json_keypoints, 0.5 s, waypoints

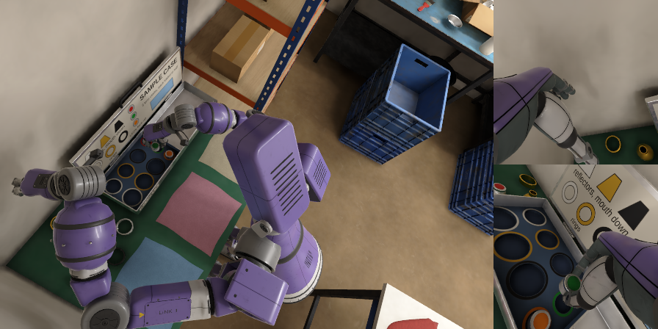R 540 -144 101, 0 0 -100, 85 53 0, 16, tips 15 24 125, 15 67 126, 7 44 67, -10 41 60. L 612 198 356, 10 3 -99, -95 -30 -10, 96, tips 15 12 123, 21 -106 124, 4 -106 125, -13 -107 122. Base. Camera 232 272 1175, -3 -45 -89, -87 -43 25
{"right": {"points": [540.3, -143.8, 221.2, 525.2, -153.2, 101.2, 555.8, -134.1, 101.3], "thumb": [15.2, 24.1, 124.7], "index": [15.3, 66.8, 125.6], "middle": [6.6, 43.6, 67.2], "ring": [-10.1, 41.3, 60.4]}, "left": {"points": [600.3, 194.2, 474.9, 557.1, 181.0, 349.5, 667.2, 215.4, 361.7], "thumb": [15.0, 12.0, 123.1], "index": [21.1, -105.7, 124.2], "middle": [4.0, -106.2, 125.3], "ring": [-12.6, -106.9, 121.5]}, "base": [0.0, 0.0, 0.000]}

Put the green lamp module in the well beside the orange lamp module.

{"right": {"points": [543.1, -165.7, 192.4, 534.0, -170.6, 72.4, 552.4, -160.4, 72.5], "thumb": [15.4, 29.2, 123.9], "index": [15.9, 61.8, 124.6], "middle": [6.5, 44.4, 66.5], "ring": [-10.1, 41.3, 60.5]}, "left": {"points": [597.5, 184.3, 490.6, 559.4, 172.2, 363.5, 669.0, 206.4, 380.3]}, "base": [0.1, 0.0, 0.000]}
